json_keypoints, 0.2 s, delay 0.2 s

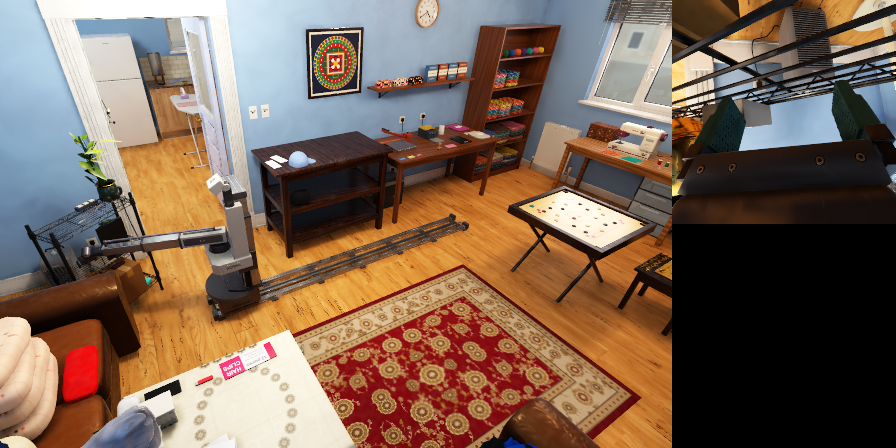R 934 -314 26, 26 -59 -76, 92 40 0, 94. Base. Camera 331 2343 1664, -40 -74 -54, -88 48 0
{"arm": {"points": [902.8, -243.1, 117.5, 881.5, -336.8, 25.7, 986.0, -291.2, 25.7]}, "base": [0.0, 0.0, 0.000]}

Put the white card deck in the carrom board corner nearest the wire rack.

{"arm": {"points": [899.0, -244.7, 117.5, 875.2, -337.8, 25.7, 980.8, -295.0, 25.7]}, "base": [-0.3, 0.0, 0.000]}
